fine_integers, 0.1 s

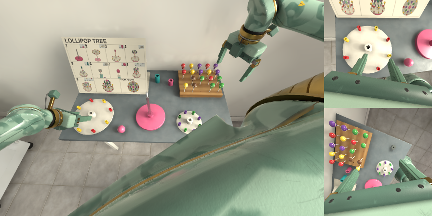R 277 -478 279, -2 0 -100, -100 3 2, 110. L 518 119 119, 31 -41 -85, -79 -62 1, 56. Base. Head -33 60. Camera 102 -37 638, 42 -28 -86, -55 -83 0
27723,-47807,27910,21755,-22450,-232,11000,51848,11903,11910,25294,-12237,7016,5614,0,0,0,-5832,10404

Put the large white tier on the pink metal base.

27740,-47846,27875,21752,-22446,-239,11000,54694,13184,8491,23349,-13562,7924,5614,-3,-5,0,-5802,10411
